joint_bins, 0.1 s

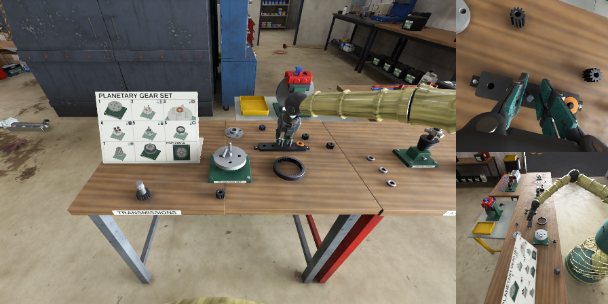R joints 108 26 59 86 92 55 49, 926 -77 903, 36 6 -93, 18 -98 0, 26. Torso joints 591. Base. Camera 134 17 1449, 75 16 -64, 20 -98 0

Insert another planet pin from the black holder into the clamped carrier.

128 128 128 128 128 128 128 0 128 128 128 128
